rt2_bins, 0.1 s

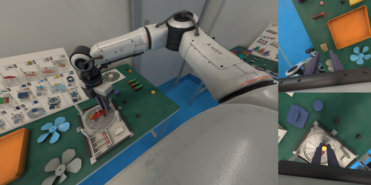R 454 -55 56, -1 0 -100, -86 -52 1, 18. L 316 326 136, 0 0 -100, 98 -22 0, 39. Base. Head -34 46. Camera 137 -45 446, 58 -39 -72, -55 -83 0

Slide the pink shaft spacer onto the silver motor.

0 128 127 128 128 128 109 255 128 128 128 128 128 128 176 128 128 128 128 128
